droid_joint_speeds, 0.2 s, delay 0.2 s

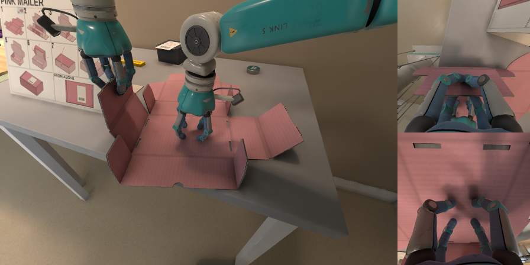R joints 72 9 -84 62 -100 65 111, 462 34 818, 0 14 -99, -72 69 10, 43, tips 0 -28 123, 28 0 123, 0 28 123, -28 0 123. L joints 64 42 -63 95 -108 96 109, 465 191 929, -1 9 -100, 70 71 6, 1, tips 0 7 122, 8 0 122, 0 -8 123, -8 0 122. Torso joints 501. Base. Head 2 44. Camera 158 4 1100, 72 3 -69, 4 -100 0

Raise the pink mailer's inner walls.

[0.01, 0.02, 0.00, 0.04, 0.00, 0.01, 0.03, 0.60, 0.000, 0.000, 0.000, 0.005, 0.000, 0.000, 0.000, 0.000, 0.000, 0.000, 0.000, 0.000, -0.22, 0.34, 0.27, 0.09, 0.30, -0.28, -0.34, 1.00, 0.000, 0.063, 0.042, 0.086, 0.000, 0.062, 0.000, -0.093, 0.065, -0.088, 0.000, 0.063, 0.000, 0.000, 0.000, 0.00, 0.00, 0.00]
